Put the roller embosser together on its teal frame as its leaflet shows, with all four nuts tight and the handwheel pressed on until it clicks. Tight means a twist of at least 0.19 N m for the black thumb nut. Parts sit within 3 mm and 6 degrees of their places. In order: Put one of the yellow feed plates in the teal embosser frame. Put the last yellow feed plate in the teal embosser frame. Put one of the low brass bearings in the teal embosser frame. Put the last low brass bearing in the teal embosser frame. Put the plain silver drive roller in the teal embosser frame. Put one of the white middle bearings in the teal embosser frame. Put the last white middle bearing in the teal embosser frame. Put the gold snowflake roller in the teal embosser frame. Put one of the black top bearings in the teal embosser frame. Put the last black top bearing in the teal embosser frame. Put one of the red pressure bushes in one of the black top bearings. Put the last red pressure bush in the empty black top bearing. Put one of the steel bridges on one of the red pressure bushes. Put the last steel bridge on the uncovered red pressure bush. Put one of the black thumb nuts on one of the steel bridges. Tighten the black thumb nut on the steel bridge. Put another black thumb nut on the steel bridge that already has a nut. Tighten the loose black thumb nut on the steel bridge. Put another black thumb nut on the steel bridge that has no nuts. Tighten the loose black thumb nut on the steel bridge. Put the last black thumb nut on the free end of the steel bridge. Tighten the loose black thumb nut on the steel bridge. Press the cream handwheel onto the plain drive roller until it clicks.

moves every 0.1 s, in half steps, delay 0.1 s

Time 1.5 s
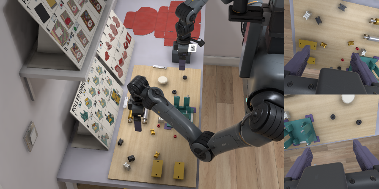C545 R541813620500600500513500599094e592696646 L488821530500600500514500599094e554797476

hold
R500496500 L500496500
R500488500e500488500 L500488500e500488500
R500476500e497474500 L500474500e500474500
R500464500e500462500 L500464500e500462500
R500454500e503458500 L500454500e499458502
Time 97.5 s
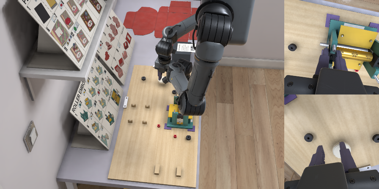C545 R519855635500600500408500539036e589763669 L540851592500600500486500401016e541771509

hold
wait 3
R500500500500500500494 L502470501500500500506
L500442500
L495438491
R500498497500500500504 L482450475
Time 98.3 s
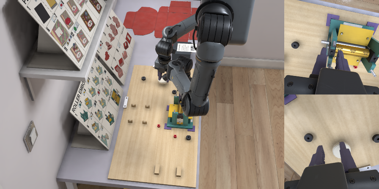C545 R519855635500600500408500539036e589763668 L540845592500600500486500401023e546772509

R496492476500506500500 L462472442
R493488450500512500500 L444492411
R487492416500518500500 L434504392
R484498395500522500500 L431510390
R481502382500524500500 L431516390
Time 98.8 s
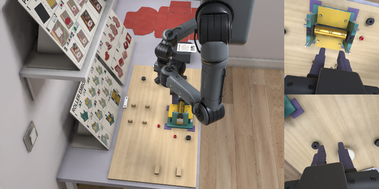C545 R517854624500600500411500546030e588766663 L528838574500600500486500401029e557771498

R482506378500526500500 L431518390e504484446
R482510378500526500500 L431520390e494482445
R484512379500526500500 L434524392e476478438
R481514382500526500500 L431526393e463472435
R481516388500524500500 L434530398e462470440
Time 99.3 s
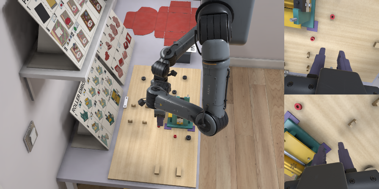C545 R512856591500600500425500567030e575772647 L509843544500600500486500401029e556767481

R486520402499522502500 L444534411e467474452
R489520423499518502500 L457536430500500500500e476480467
R494522454500512500500 L475536458
R495522475500506500500 L487532481
R499514492 L497520495
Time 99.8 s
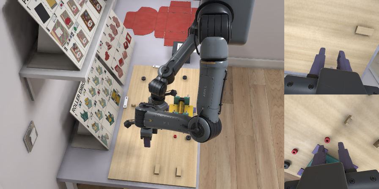C545 R508861567500600500439500579030e563772631 L495853523500600500486500401029e548761470

R501504498
hold
hold
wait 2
R504504495
R508508494
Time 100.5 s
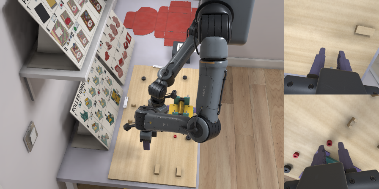C545 R508863566500600500440500580030e562772629 L495855522500600500486500401029e547760469

R505514494
R501522498
R500528500
R500528500
R500520500
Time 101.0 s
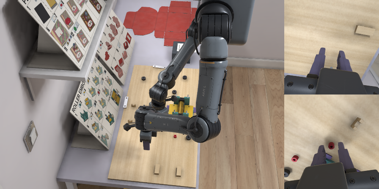C545 R509868565500600500440500580030e560771627 L495855522500600500486500401029e547760469

R501512498
R500506500
hold
hold
hold
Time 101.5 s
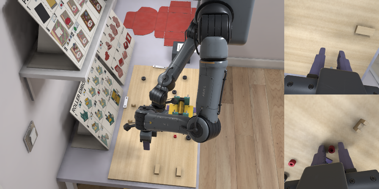C545 R509871565500600500440500580030e559771626 L495855522500600500486500401029e547760469

R502500501500500500470
hold
hold
hold
hold
hold
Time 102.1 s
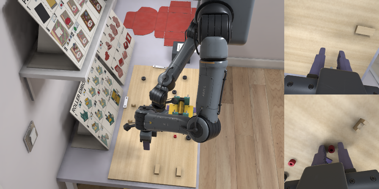C545 R510871565500600500440500580022e559771626 L495855522500600500486500401029e547760469

hold
hold
R500498500
R502478501500506500500
R506452505500514500500
R520428519500528500500
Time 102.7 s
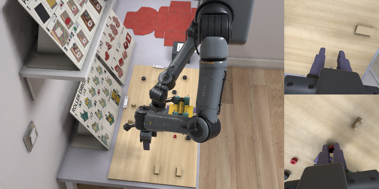C545 R510868565500600500443500582013e560771627 L495855522500600500486500401029e547760469

R536416535500540500500 L500500500
R553414549500544500500
R561420558501546498500
R568428565501548498500
R571438567500546500500
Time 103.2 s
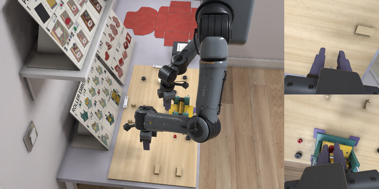C545 R522845577500600499477500597013e579772642 L495855522500600500486500401029e547760469

R571454567500542500500
R564474561501538498500
R546506541501528498500
R526532522500518500500
R511540509
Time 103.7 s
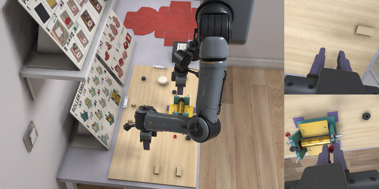C545 R538839592500600500511500599013e593766660 L495855522500600500486500401029e547760469

R503534503500502500500
R500518500
hold
R500500500
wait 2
R503502500
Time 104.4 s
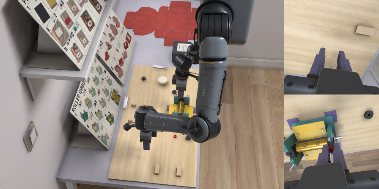C545 R538845592500600499513501599013e596765658 L495855522500600500486500401029e547760469

R504506498
R507508498
R507508498501500498500
R506510499
R501510498
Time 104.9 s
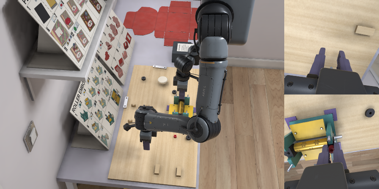C545 R540847592501600500513500599013e595766658 L495855522500600500486500401029e547760469

R501510498
R500508500
R500506500
hold
hold
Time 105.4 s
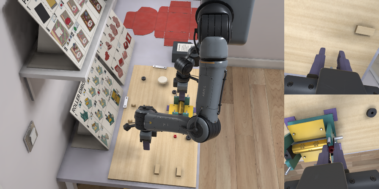C545 R540849592501600500513500599013e596766657 L495855522500600500486500401029e547760469

R500502500500500500514
R500502500500500500511
hold
hold
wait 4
R500476500500500500508 L518492515
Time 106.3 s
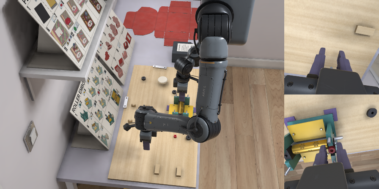C545 R540849592501600500513500599024e596766657 L495855522500600500486500401029e547760469

R498450506 L540486533
R491444529 L566494555
R485450552 L584506568
R476468582 L593516575
R468488601 L592520574
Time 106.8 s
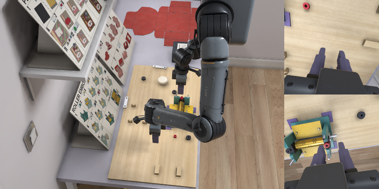C545 R538838598500600500513500599032e598763662 L508854533500600500486500401029e553761470

R464506611 L578524563
R465518614 L563526550
R466526615 L537528531
R466532615502502501500 L520528514
R467536611 L505516504
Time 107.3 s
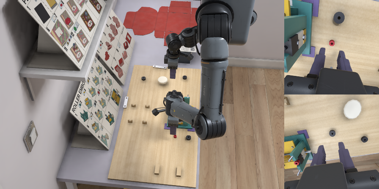C545 R529839628501600500513500599032e615760640 L527861548500600500486500401029e553763474

R466538610
R466542607
R466544607
R467544602
R469546596e433522540
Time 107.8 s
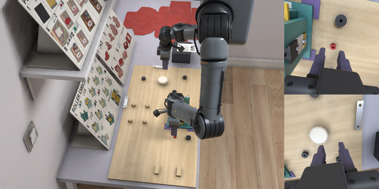C545 R521851658500600500514500599032e600767627 L528863549500600500486500401029e552764475

R475544583
R480538567
R488532539
R493526520
R499514507
